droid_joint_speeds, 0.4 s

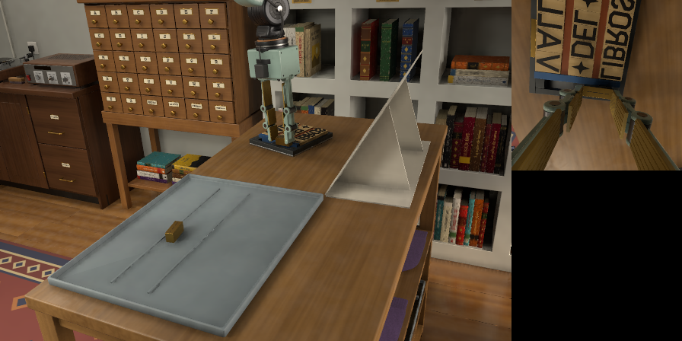R joints 37 60 75 -7 44 -13, 775 -603 58, -3 -8 -100, -33 -94 8, 49. Torso joints 221. Camera -442 -1117 533, 82 40 -41, 42 -91 -6

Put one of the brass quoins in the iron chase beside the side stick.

[0.05, 0.03, -0.04, 0.17, 0.03, -0.17, 0.74, 0.000]
